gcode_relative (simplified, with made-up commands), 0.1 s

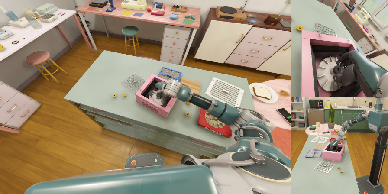R 506 -133 67, 0 0 -100, 99 17 0, 35, tips 15 21 124, 24 71 126, 6 71 125, -10 41 60, -22 40 55. Base. Head -5 58. Camera 121 -11 666, 53 -4 -85, -9 -100 0

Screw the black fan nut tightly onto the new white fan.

G91 G1 X0.6 Y0.7 Z-0.2 A-0.1 B-0.1 C9.0 S34.3
